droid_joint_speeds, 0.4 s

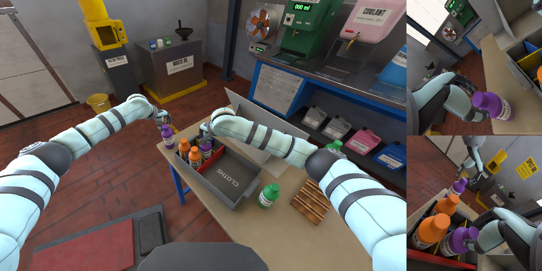R joints 59 28 -57 89 61 -78 63, 530 -7 1009, 1 0 -100, 89 45 1, 22, tips 13 22 104, 17 56 105, 3 56 105. L joints 60 40 -55 67 77 -59 29, 630 184 997, 0 0 -100, -92 39 0, 47, tips 13 -10 105, 18 -69 106, 3 -69 105. Torso joints 370. Base. Head 0 45. Camera 88 1 1503, 69 0 -72, 0 -100 0

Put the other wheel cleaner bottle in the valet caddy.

[-0.03, -0.02, -0.02, -0.03, -0.06, 0.05, -0.02, 0.92, 0.000, 0.000, 0.000, 0.000, 0.000, 0.000, 0.000, 0.000, 0.000, -0.01, -0.01, 0.00, -0.01, -0.02, 0.02, 0.00, 0.42, 0.000, 0.000, 0.000, 0.000, 0.000, 0.000, 0.000, 0.000, 0.000, 0.000, 0.000, 0.000, 0.000, 0.00, 0.00]
